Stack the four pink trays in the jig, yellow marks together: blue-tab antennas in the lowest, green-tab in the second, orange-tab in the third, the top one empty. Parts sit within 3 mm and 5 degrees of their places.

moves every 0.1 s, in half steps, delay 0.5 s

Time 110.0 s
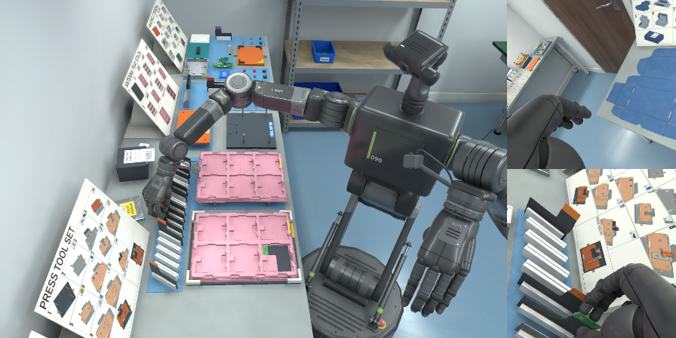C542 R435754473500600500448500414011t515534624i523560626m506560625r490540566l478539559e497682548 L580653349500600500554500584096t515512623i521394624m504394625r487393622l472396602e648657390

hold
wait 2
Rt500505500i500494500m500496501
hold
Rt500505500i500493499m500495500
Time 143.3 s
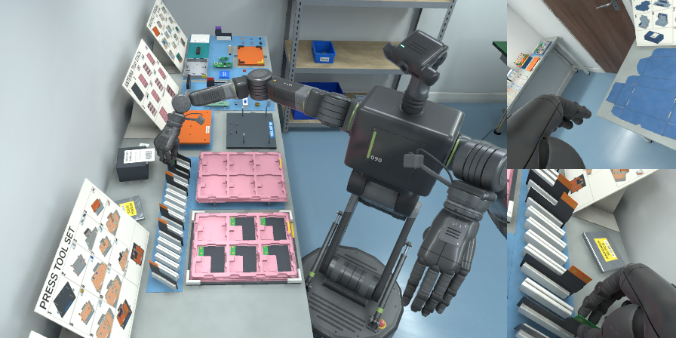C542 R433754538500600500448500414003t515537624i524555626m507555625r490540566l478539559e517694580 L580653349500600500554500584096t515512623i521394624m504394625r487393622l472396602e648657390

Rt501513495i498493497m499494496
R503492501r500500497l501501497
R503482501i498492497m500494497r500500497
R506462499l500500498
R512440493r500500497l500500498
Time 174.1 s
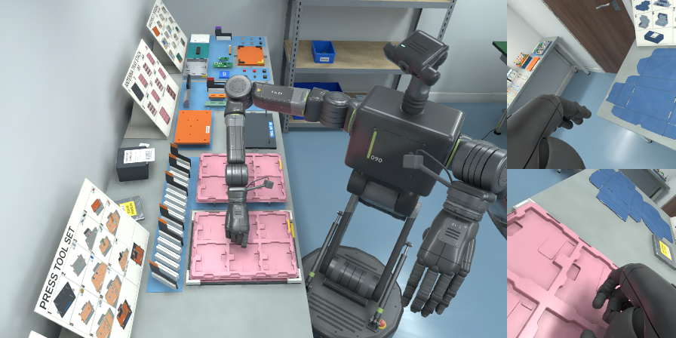C542 R502764454502600498505498400013t517526606i517566607m506544573r490540565l479539559e498684549 L579653349500600500554500584096t515512623i521394624m504394625r487393622l472396602e648657390

hold
hold
Rt500499502i500500502m500500501
Rt501494509i499509511m499500511
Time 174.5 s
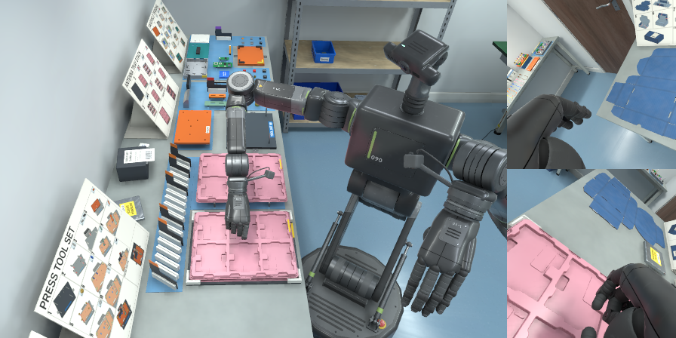C542 R502755454502600498505498400011t517528606i517566607m506543573r490540565l478539559e499683553 L580653349500600500554500584096t515512623i521394624m504394625r487393622l472396602e648657390

Rt501483517i499522517m498514535
Rt499471516i502533514m499537547
Rt499469508i505526506m499558538
Ri506513501m500552518
Rt498489499i505506499m502530503
Rm502511499
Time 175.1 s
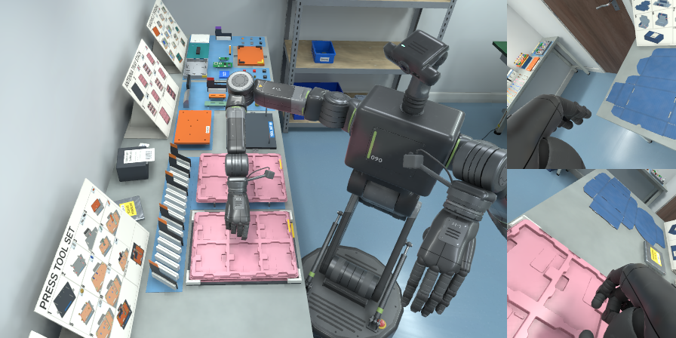C542 R502755454502600499505498400018t518524612i516572615m506543580r490540566l478539560e499683553 L580653349500600500554500584096t515512623i521394624m504394625r487393622l472396602e648657390

Rt499498499i502502499
Rt500499500
R503490501500502500500t500508501i501496500m500494500
R503476501500504500500t500514501i500491500m500488500
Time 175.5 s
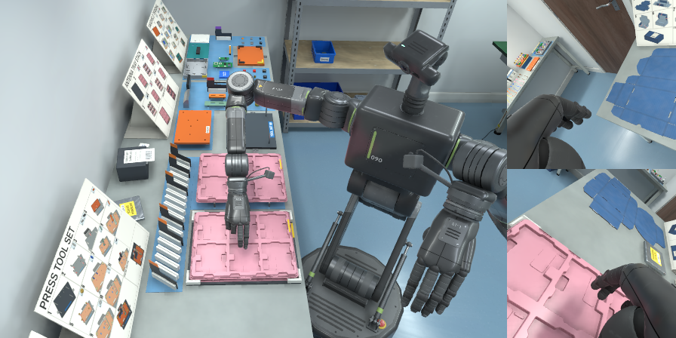C542 R502755454502600499505498400095t517492624i521603625m505600626r490540566l478539560e499683553 L580653349500600500554500584096t515512623i521394624m504394625r487393622l472396602e648657390

R500460500500506500500t500516501i500492499m500488500
R495446499500508500500t500512500m500488500
R484446493500510500500t500512500i500494499m500488500
R472460484501512502500t500514500i500489500m500488500e496486489
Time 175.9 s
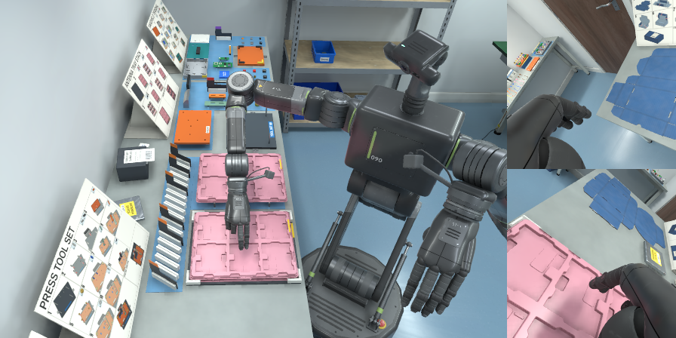C542 R502755454502600499505498400096t515489623i524601626m506606625r490540566l478539560e499683553 L580653349500600500554500584096t515512623i521394624m504394625r487393622l472396602e648657390

R462478479501512502500t500513500i500487500m500488500e491486477
R453488477500512500500t500511500i500488500m500488500e490490476
R452496478500512500500t500509500i500488500m500488500e488492472
R451494476501512502500t500509500i500488500m500488500
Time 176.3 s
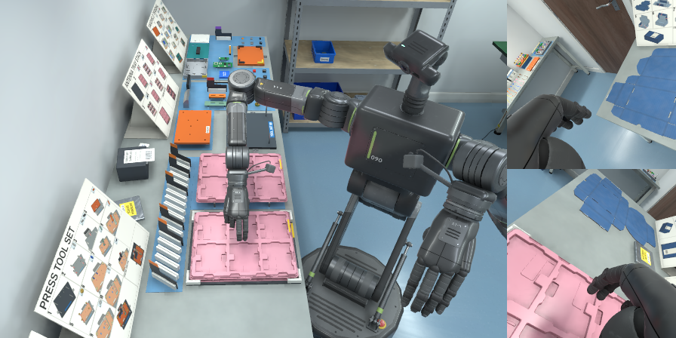C542 R501746454502600498499498400071t515506624i524592625m506591625r490540566l478539560e500682555 L580653349500600500554500584096t515512623i521394624m504394625r487393622l472396602e648657390

R451494476501512502500t500509500i500488500m500488500
R452496478501514502500t500504500i500494500m500495500
R452496478499514503500t500504499i500497499m500498499r500500499l501500499
R451494476498512501500t500501500i500498500m500498500r499500500l501500500
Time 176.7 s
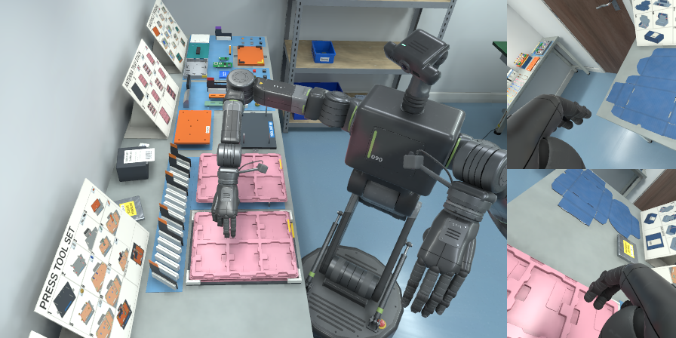C542 R492742449502600499490499400041t515521624i523577625m506576625r490540566l478539560e498680551 L580653349500600500554500584096t515512623i521394624m504394625r487393622l472396602e648657390

R451494476500512500500t500503500i500495500m500496500r499500500
R451496476501512502500t500503500i500497500r500500501
R451494476501512502500t500502500i500499500m500499500r501500500
R451494476501512502500t500507498i500498499m500497499r501500498l500500499
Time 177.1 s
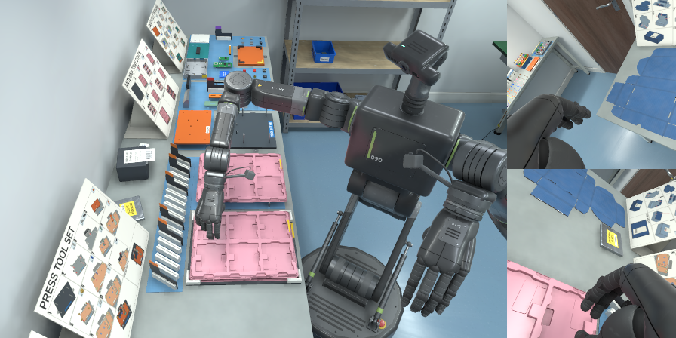C542 R481742444502600499481500402021t515529625i524565625m506564625r490540566l478539560e496678545 L579653349500600500554500584096t515512623i521394624m504394625r487393622l472396602e648657390

R451494476499512503500t500501500i500499500m500499500r500500499l500500499
R452494478499514503500t500505498i500497499m500497499r500500499e497494460
R450496479501514502500t501507498i499496499m500496499r500500497l500500497e498494454
R451494476501512502500t500498501i500500501m500501501r500500501l500500501
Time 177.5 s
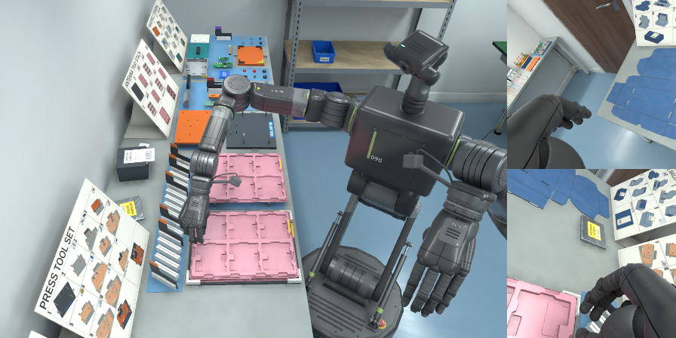C542 R469741439502600499472500404014t515532624i524561625m506561625r490540566l479539560e495678537 L579653349500600500554500584096t515512623i521394624m504394625r487393622l472396602e648657390

R451494476498512501500t500499500i500501500m500501500r500500501l500500501
R451494476498512501500t499494502i501502501m500503501
R451496476501512502500r500500501
R451498476501512502500
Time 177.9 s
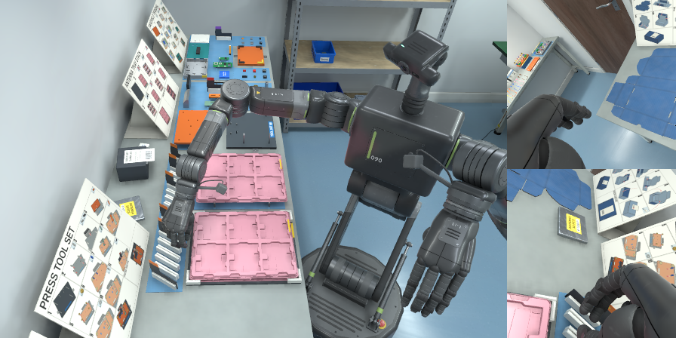C542 R458741434501600500463500407008t515536623i524560625m506559625r490540565l479539559e494677529 L579653349500600500554500584096t515512623i521394624m504394625r487393622l472396602e648657390

R458510481501512502500
R470526485499508503500
R483544491499504503500
R493552497
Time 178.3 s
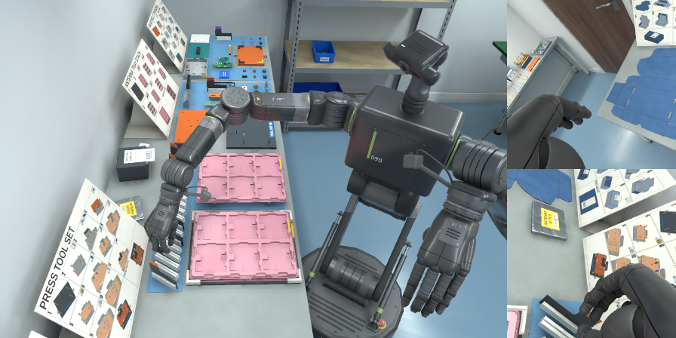C542 R447740428501600500455500411010t515535624i524560625m506559625r490540565l478539559e494678519 L579653349500600500554500584096t515512623i521394624m504394625r487393622l472396602e648657390

R500544500
R501528502
R503512501
hold
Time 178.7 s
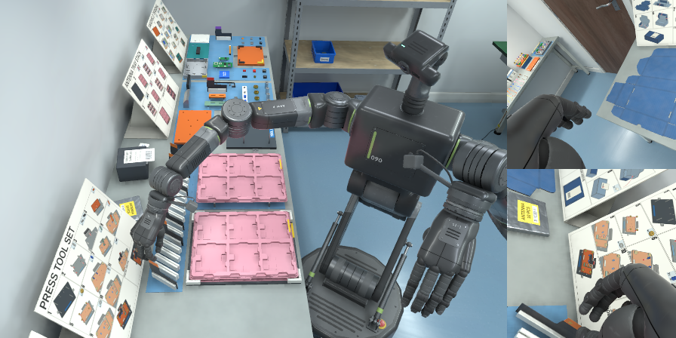C542 R438745424500600500449500414012t515533624i524560625m506560625r490540566l478539559e496682508 L580653349500600500554500584096t515512623i521394624m504394625r487393622l472396602e648657390

R505496501500502500500
hold
R503496501
Rt500505500i500495500m500495500
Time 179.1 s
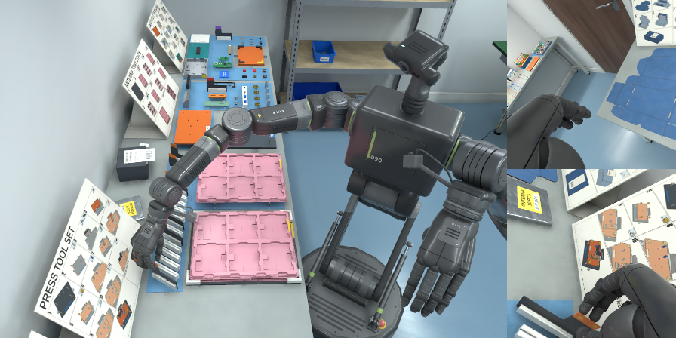C542 R437754424500600500449500414012t515533624i524560625m506560625r490540566l478539559e496687505 L579653349500600500554500584096t515512623i521394624m504394625r487393622l472396602e648657390

hold
Rt500505500i500495500m500495500
Rt500505500i500494500m500495500
Rt500505500i500495500m500495500
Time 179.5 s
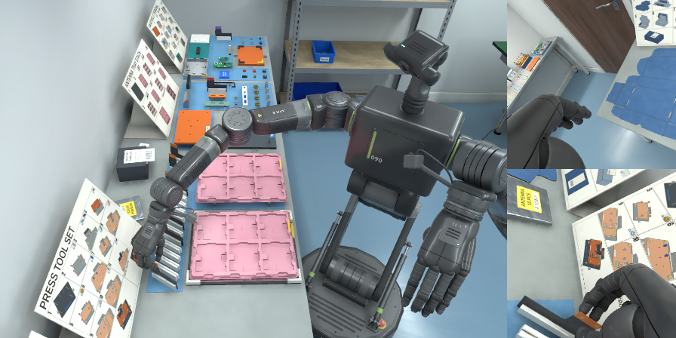C542 R437754424500600500448500415012t515533624i524560625m506560625r490540566l478539559e496687505 L580653349500600500554500584096t515512623i521394624m504394625r487393622l472396602e648657390

Rt500505500
Rt500504498i499498499m500499499
Rt501509496i498496498m499497497r500500497l501500498
Rt501513494i498495497m499495496
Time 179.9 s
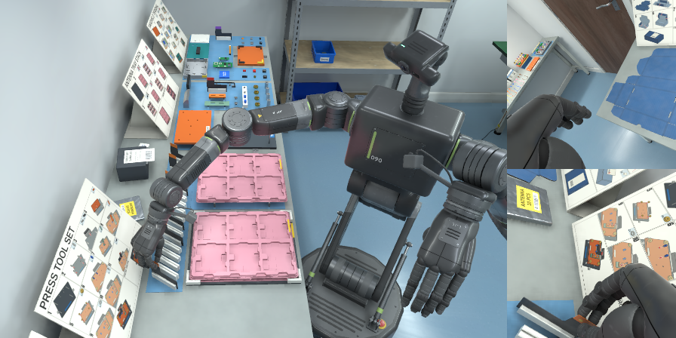C542 R437754424500600500448500415002t515538624i524555626m506555625r490540566l478539559e496688504 L579653349500600500554500584096t515512623i521394624m504394625r487393622l472396602e648657390

Rl501500497
R504492502i499494498m500494498r500500497
R504482502l500500498e499486498
R508464498t502511496r500500497l500500498
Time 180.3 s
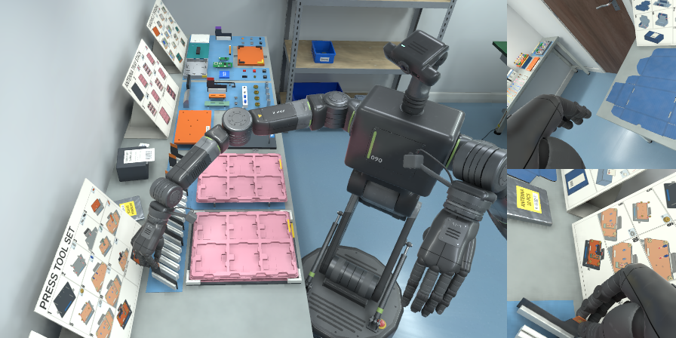C542 R437754424500600500448500415000t515540625i524552626m507553626r490540566l478539559e496688504 L580653349500600500554500584096t515512623i521394624m504394625r487393622l472396602e648657390

R518444491m499494497r500500497l500500498
R539442488501502497500
R566454489505508492500t501512496r500501497l500501498
R590472498510518485500
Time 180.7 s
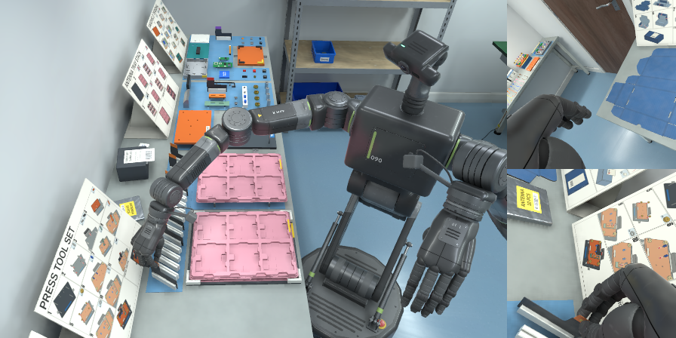C542 R437753424500600500448500415000t515541624i524552625m506553625r490540562l479539556e496687505 L579653349500600500554500584096t515512623i521394624m504394625r487393622l472396602e648657390

R604490514513530476500e499458517
R611504529518538468500r499501499l500501498e500464516
R614510539522540466500e502472515 Le498498501
R615512543521540464500e501480513
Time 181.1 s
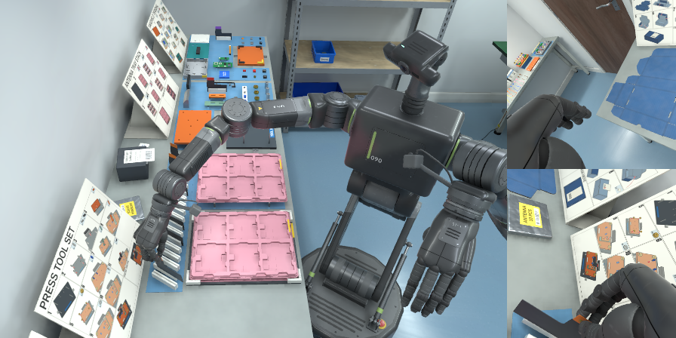C542 R443743422502600500447501415000t515541624i524552626m506552625r491540559l479539554e496681507 L579653349500600500554500584096t515512623i521394624m504394625r487393622l472396602e648657390

R616512545522542463500r500501499l500501499
R614510542521542464500
R615512543520542463500
R617514544521542462500
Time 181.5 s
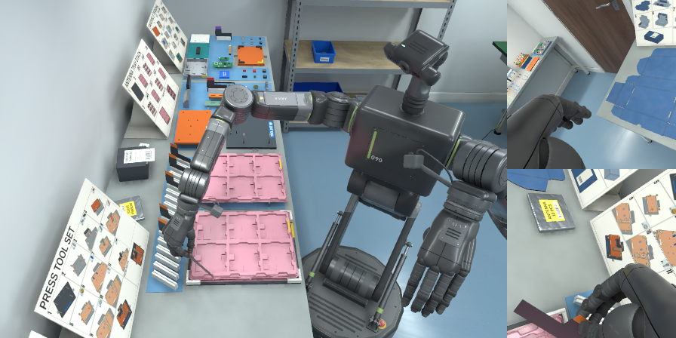C542 R466742426521597508431521431000t515541624i524552626m506552625r490541557l478541552e495672512 L580653349500600500554500584096t515512623i521394624m504394625r487393622l472396602e648657390

R616512545522540463500
R609516542520538467500
R594522537516530472500
R569522526509520480500
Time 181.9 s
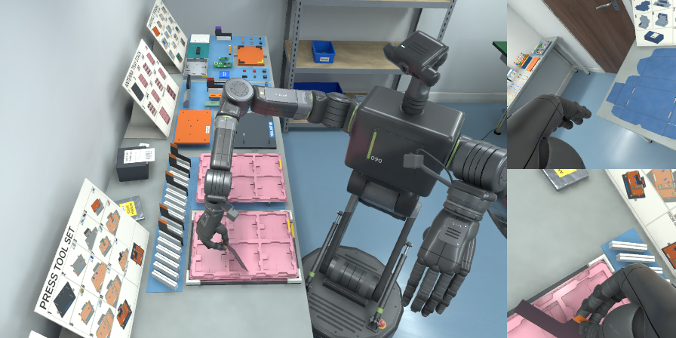C542 R491745435548587511422548459000t515541624i524552626m506552625r490542556l478542551e495668516 L580653349500600500554500584096t515512623i521394624m504394625r487393622l472396602e648656390

R543520516505512490500
R520512507
R508504502501500497500
hold
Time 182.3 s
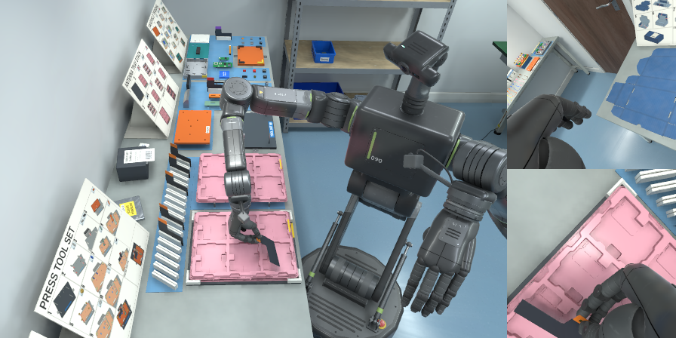C542 R515748444570571505429570489000t515541624i524552626m506552625r490542556l478542551e495670520 L580653349500600500554500584096t515512623i521394624m504394625r487393622l472396602e648657390

hold
hold
R503502501499498503500
R502508499
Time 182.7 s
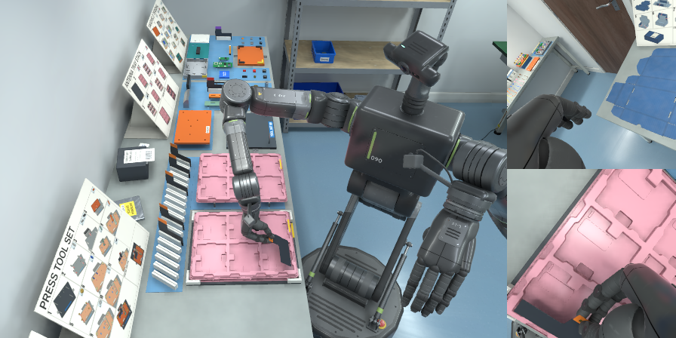C542 R523752447575566502434575497000t515541624i524552626m506552625r490542556l478542551e494673521 L579653349500600500554500584096t515512623i521394624m504394625r487393622l472396602e648657390

R504512500499498503500
R503514501
R503512501
R502508499
hold
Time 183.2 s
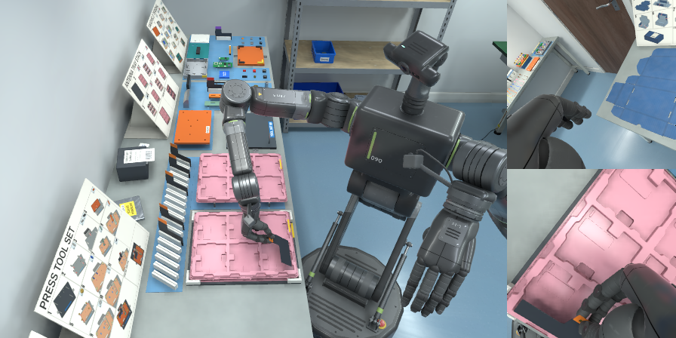C542 R523752447575566502434575496000t515541624i524552626m506552625r490542556l478542551e494673521 L579653349500600500554500584096t515512623i521394624m504394625r487393622l472396602e648657390

hold
R501498502
hold
hold
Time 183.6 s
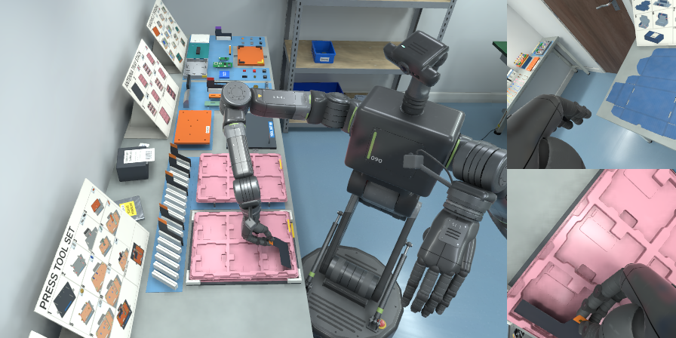C542 R523755447574567503433574496000t515541624i524552626m506552625r490542556l478542551e494674520 L580653349500600500554500584096t515512623i521394624m504394625r487393622l472396602e648657390

hold
R501500502501500497500t500506498i499497499m500497499
R500502500501500495500t499500500i500499500m500499500
R500502500500500493500t500499500i500501500m500501500
R500502500500498496500t500498500i500502500m500502500
R498508501500486507500t500498500i500503500m500503500
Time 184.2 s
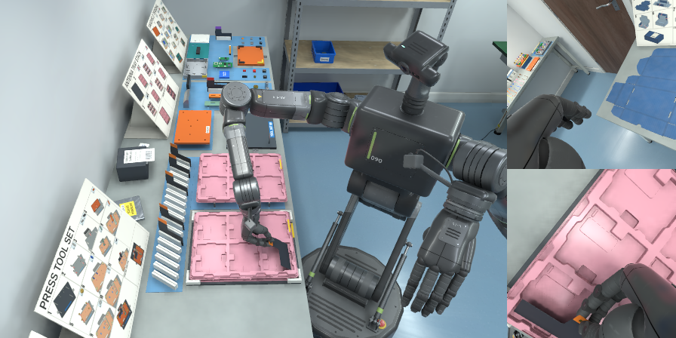C542 R523756447574567503433574496000t515541624i524552626m506552625r490542556l478542551e494674520 L580653349500600500554500584096t515512623i521394624m504394625r487393622l472396602e648657390

R497514499499474517500t500498500i500503500m500503500
R499516498496468524500t500495500i500506500m500506500r500500503l500499503
R495512499493468527500t500496500r500499504
R471496499492476530500r500498508l501498506e499500503 Le500500500
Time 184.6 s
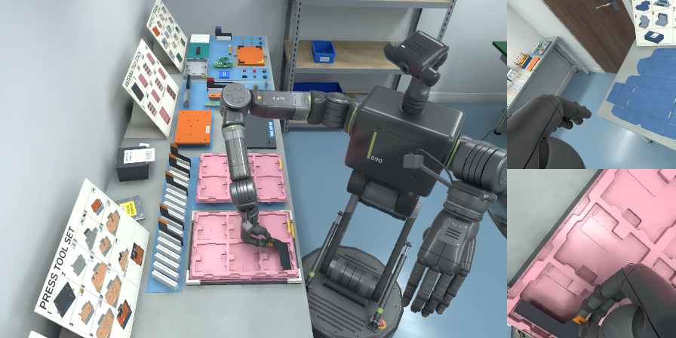C542 R522757447577564503436577496000t515539624i524553626m506553625r490542556l478542551e494675520 L580653349500600500554500584096t515512623i521394624m504394625r487393622l472396602e648657390

R453482500491484528500l500499503e498502520
R463470501492488521500i499501500
R482462501494490513500r500500502l500500502
R479448503491486512500r500500502
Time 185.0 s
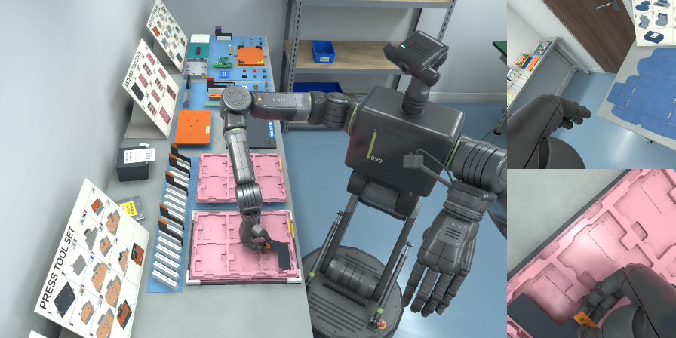C542 R521761447566573515429568481007t515536624i524558626m506558625r490542557l478541552e495675516 L580653349500600500554500584096t515512623i521394624m504394625r487393622l472396602e648657390

R461440509488480514500
R429448517487474517500l500500502
R405466524485474518500
R391480528485474518500e506506564
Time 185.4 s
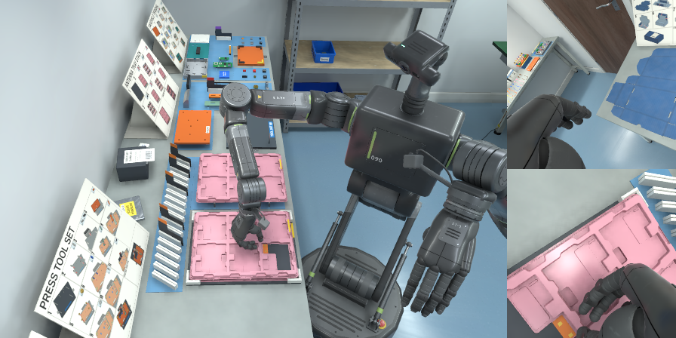C542 R513757447550585518421553469011t515534624i524560626m506560625r490540564l478540556e494674519 L579653349500600500554500584096t515512623i521394624m504394625r487393622l472396602e648657390

R382484529485474518500l501499501
R382484529486474520500
R381484531485474521500
R384484532486474520500
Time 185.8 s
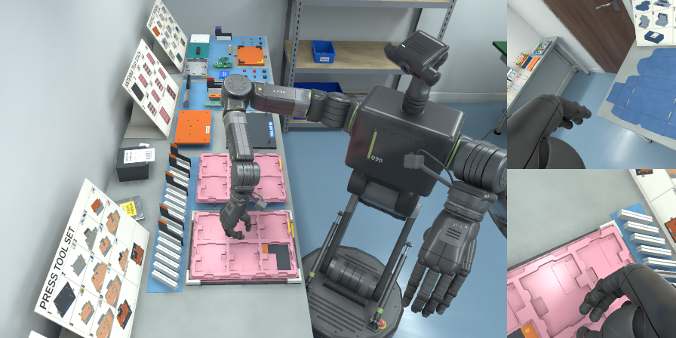C542 R500747449537591517422541452012t515534624i523561626m506560625r490540566l478540558e495672528 L580653349500600500554500584096t515512623i521394624m504394625r487393622l472396602e648657390

R383484530485474518500
R387488530485474518500e502508511
R394494529486476520500e498504501
R416512523489480516500
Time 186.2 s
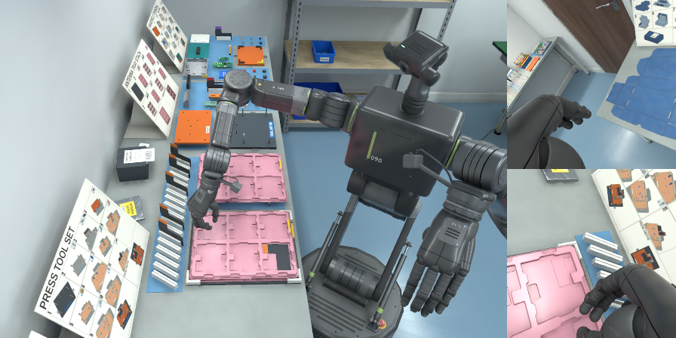C542 R474744455522597513429524434012t515534624i523561626m506560625r490540566l479539560e496675541 L579653349500600500554500584096t515512623i521394624m504394625r487393622l472396602e648657390

R444532515493486511500
R472546508495492508500
R492548502
R503536501
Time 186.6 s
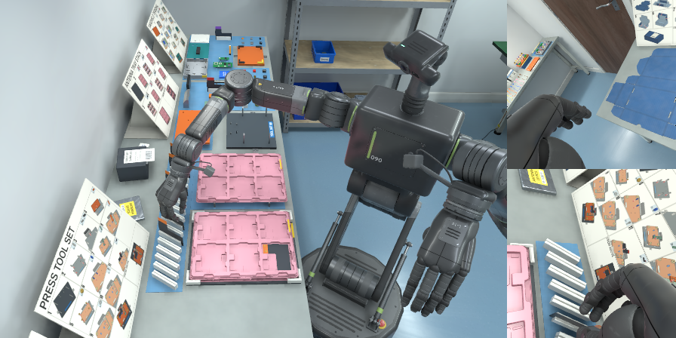C542 R448742462507600504441508420012t515534624i523561626m506560625r490540566l479539560e497678546 L579653349500600500554500584096t515512623i521394624m504394625r487393622l472396602e648657390

R504518500
R503504501
hold
hold
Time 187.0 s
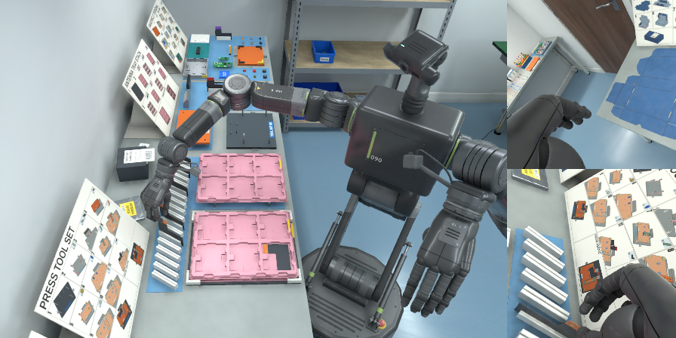C542 R436750464500600500448500414012t515534624i523561626m506560625r490540566l479539560e496680544 L579653349500600500554500584096t515512623i521394624m504394625r487393622l472396602e648657390

hold
hold
R505496501
hold
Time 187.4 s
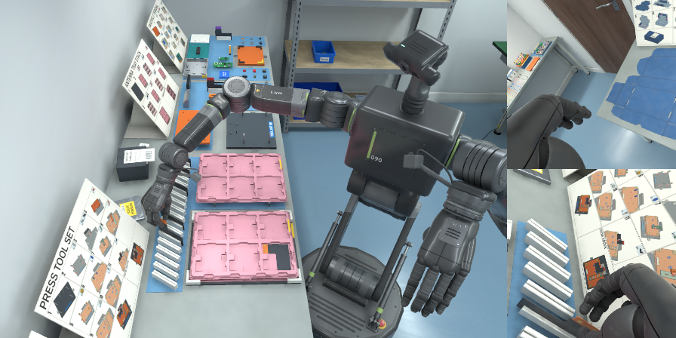C542 R436754464500600500448500414012t515534624i523561626m506560625r490540566l479539560e496682543 L580653349500600500554500584096t515512623i521394624m504394625r487393622l472396602e648657390

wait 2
Rt500505500i500494500m500495500
hold
Ri500493500m500495500
Rt500505500i500493500m500494500
Rt500504500
Rt500505500
Rt501504498i499497498m500499498
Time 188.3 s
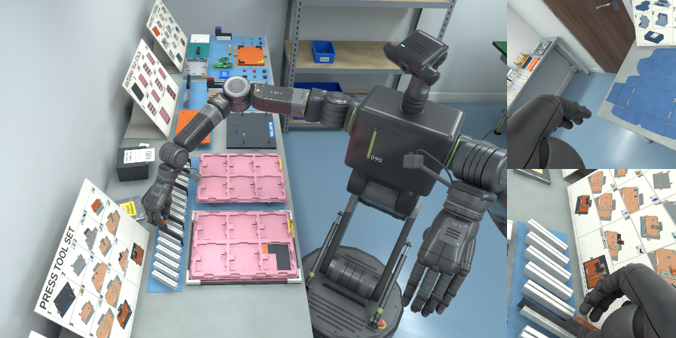C542 R437754464500600500448500414010t515534624i523560626m506559626r490540566l479539560e496682543 L580653349500600500554500584096t515512623i521394624m504394625r487393622l472396602e648657390

Rt501509496i499495498m500497497r500500498l500500498
R503492501t502513494i498493497m499495496r500500497l501500497
R503482501
R508466498r500500497l501501497
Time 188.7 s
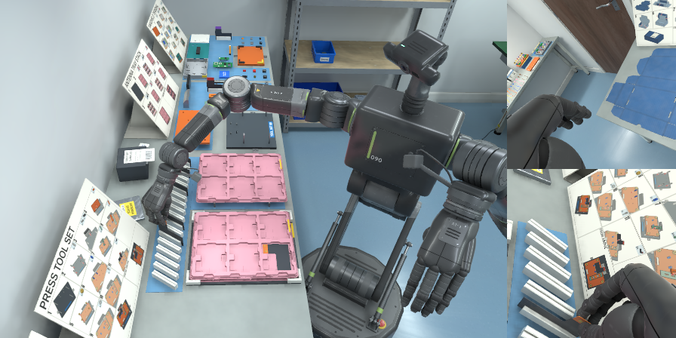C542 R437754464500600500448500414000t515539625i524552626m506553626r490540566l479539560e496682543 L580653349500600500554500584096t515512623i521394624m504394625r487393622l472396602e648657390

R518448491m500495498r500500497
R535442484502504496500i498493497l500500498
R555452474505510492500r500500497l500500498e501478502 Le498498501
R571470467510518485500e498478489
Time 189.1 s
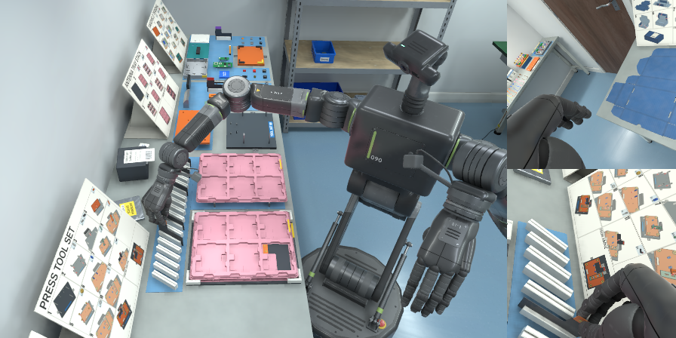C542 R437753464500600500448500414000t515540624i524552626m506552625r490540565l479539558e496682543 L579653349500600500554500584096t515512623i521394624m504394625r487393622l472396602e648657390

R577490468513528476500r500501497l500501498e496482474
R578504474516536469500e494482462
R574510479519540465500
R574510479521542464500t501511496r499501498l500501498
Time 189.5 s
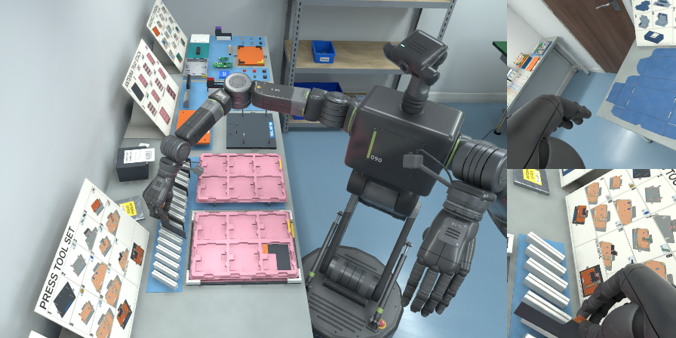C542 R440745462501600500447501415000t515541624i524551626m506552625r490540561l479540555e496680545 L579653349500600500554500584096t515512623i521394624m504394625r487393622l472396602e648657390

R576512480521542464500
R576512480521542464500
R575510481521542464500r500502499
R576510483521542464500e499494452
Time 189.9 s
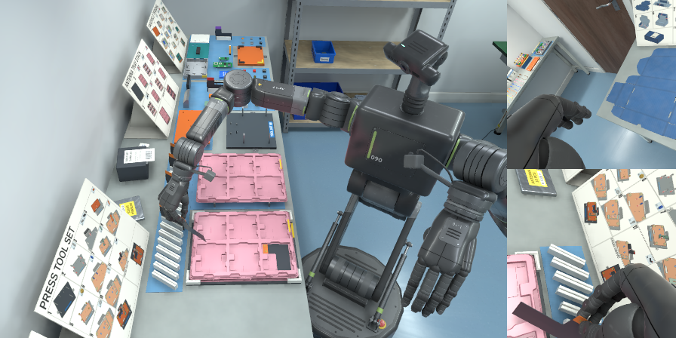C542 R456742456518598507433517428000t515541624i523551625m506552625r491540558l479540553e496675541 L580653349500600500554500584096t515512623i521394624m504394625r487393622l472396602e648656390

R576512483519540465500e499496456
R570516484516536469500e501502462
R562520486515530475500
R550522491510520482500
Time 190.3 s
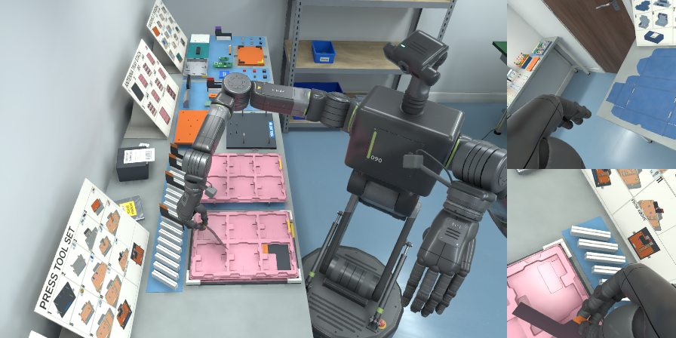C542 R473745452546588511423546455000t515541624i523551625m506552625r490541556l478541551e495673531 L579653349500600500554500584096t515512623i521394624m504394625r487393622l472396602e648656390

R532518495504510491500
R517512497
hold
R503498501500500500500
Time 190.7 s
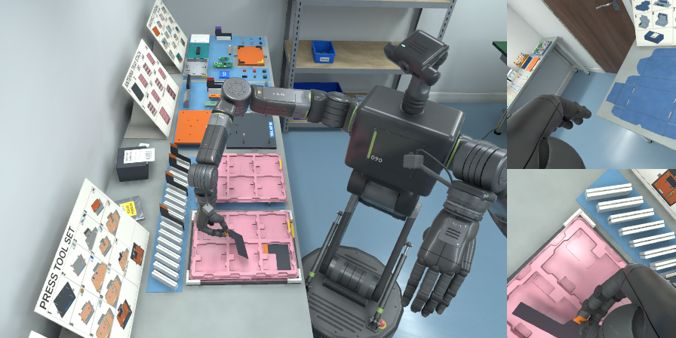C542 R489747448569572506429569486000t515541624i523551625m506552625r490543556l478541551e494673523 L580653349500600500554500584096t515512623i521394624m504394625r487393622l472396602e648656390

hold
hold
hold
hold
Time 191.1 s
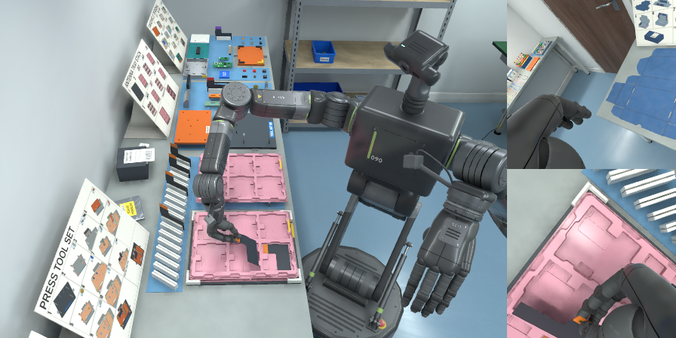C542 R497752446575566502434575496000t515541624i523551625m506552625r490543556l478541551e494674520 L579653349500600500554500584096t515512623i521394624m504394625r487393622l472396602e648656390

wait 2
R500504500505502501500
R499508498509504504500
R502512499508502505500
R504514500
R503512501
R501508502
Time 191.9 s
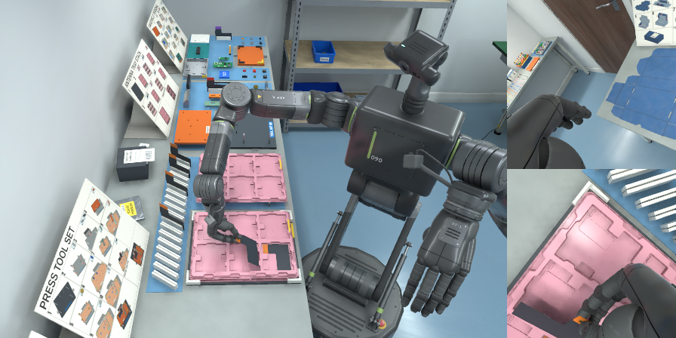C542 R497752446575566502434575497000t515541624i523551625m506552625r490543556l478541551e494675520 L579653349500600500554500584096t515512623i521394624m504394625r487393622l472396602e648656390

hold
hold
hold
R502500499501500497500t501506498i499497499m500497499
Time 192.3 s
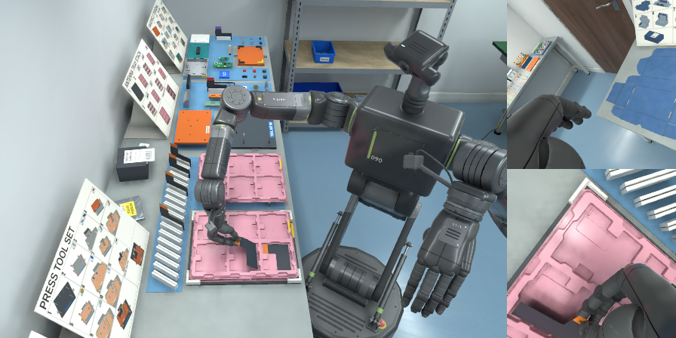C542 R497755446574567504433574501000t515541624i523551625m506552625r490543556l478541551e494675517 L580653349500600500554500584096t515512623i521394624m504394625r487393622l472396602e648656390

R500502500500500496500t500501500i500499500m500499500
R500502500500500493500t500499500i500501500m500501500
R498502501500498496500t500498500i500502500m500502500
R500508500499486505500t500498500i500503500m500503500
R501512497499474517500t500497500i500503500m500503500
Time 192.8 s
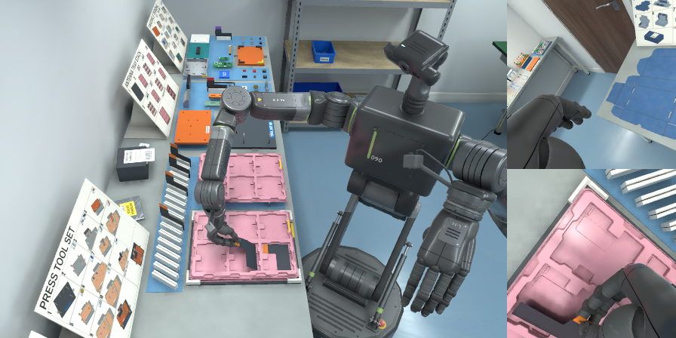C542 R496756446574567504433574501000t515541624i523551625m506552625r490543556l478541551e494676516 L580653349500600500554500584096t515512623i521394624m504394625r487393622l472396602e648656390

R501514497496470524500t500495500i500506500m500505500r500500503l500500502
R497510499493470527500t500497500r500499504l500499503e499500503
R472498500492476530500t501498500m500503500r500498507l501498506e499498510
R452482501491482528500t501499500i500502500m500502500
